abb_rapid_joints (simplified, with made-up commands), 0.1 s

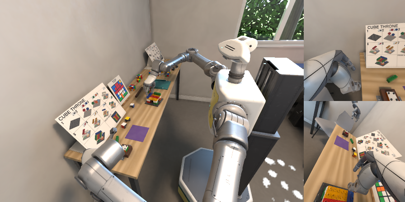R joints 69 77 -63 126 89 -48 -2, 581 -192 129, 11 -1 -99, 39 92 4, 24, tips 14 23 134, 16 78 135, 7 47 78, -11 44 71. L joints 18 85 -7 99 -93 55 -135, 600 431 163, 16 -47 -87, -94 -34 1, 25, tips 14 -22 134, 16 -79 136, 7 -47 80, -11 -43 71. Torso joints 547. Base. Camera 225 706 711, 29 -77 -56, -95 -31 -7
T_ROB_R: MoveAbsJ [69.1,76.6,-63.4,126.4,89.2,-48.0,-2.2], v10, fine, tool0;
T_ROB_R: g_MoveTo 23.8;
T_ROB_R: Set_thumb [14.0,22.8,133.6];
T_ROB_R: Set_index [16.4,78.5,135.3];
T_ROB_R: Set_middle [7.1,46.9,78.5];
T_ROB_R: Set_ring [-10.9,43.6,70.5];
T_ROB_L: MoveAbsJ [17.5,85.3,-6.6,98.5,-93.0,54.8,-135.3], v10, fine, tool0;
T_ROB_L: g_MoveTo 25.1;
T_ROB_L: Set_thumb [13.9,-21.9,133.9];
T_ROB_L: Set_index [16.0,-79.2,135.6];
T_ROB_L: Set_middle [7.1,-47.2,79.5];
T_ROB_L: Set_ring [-10.9,-43.1,71.0];
Set_torso [547.0];
Set_base [0.0,0.0,0.0];

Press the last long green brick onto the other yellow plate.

T_ROB_R: MoveAbsJ [71.9,68.6,-65.1,123.1,84.5,-50.3,11.4], v400, fine, tool0;
T_ROB_R: g_MoveTo 24.0;
T_ROB_R: Set_thumb [13.9,22.9,134.1];
T_ROB_R: Set_index [16.2,77.9,135.4];
T_ROB_R: Set_middle [7.1,47.0,79.6];
T_ROB_R: Set_ring [-10.9,43.5,70.9];
T_ROB_L: MoveAbsJ [17.4,85.3,-6.5,98.5,-93.0,54.7,-135.4], v10, fine, tool0;
T_ROB_L: Set_thumb [13.8,-21.3,133.8];
T_ROB_L: Set_index [15.9,-78.9,135.6];
T_ROB_L: Set_middle [7.0,-47.5,79.3];
T_ROB_L: Set_ring [-10.9,-43.1,71.1];
Set_base [-0.1,0.1,0.0];
